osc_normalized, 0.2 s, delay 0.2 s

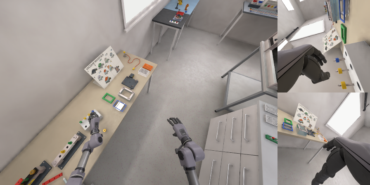R 325 -255 208, 33 9 -94, 91 25 34, 96, tips 15 -12 123, 26 105 124, 5 106 125, -16 106 122, -40 102 103. L 419 421 148, 52 81 -28, -84 44 -30, 30, tips 15 -24 124, 22 -69 125, 5 -69 125, -11 -40 66, -27 -38 59. Base. Head 0 62. Camera 224 0 968, 47 0 -88, 0 -100 0

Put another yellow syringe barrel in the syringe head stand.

[0.000, 0.000, 0.000, 0.000, 0.000, 0.000, -1.00, 0.000, 0.000, 0.000, 0.000, 0.000, 0.000, 0.000, 0.000, 0.000, 0.000, 0.000, 0.000, 0.000, 0.000, 0.000, -0.084, 0.007, -0.033, 0.009, 0.101, 0.200, 0.38, 0.000, 0.000, 0.000, 0.000, 0.000, 0.000, 0.000, 0.000, 0.000, 0.000, 0.000, 0.000, 0.000, 0.000, 0.000, 0.000, 0.000, 0.000, 0.000, 0.000]
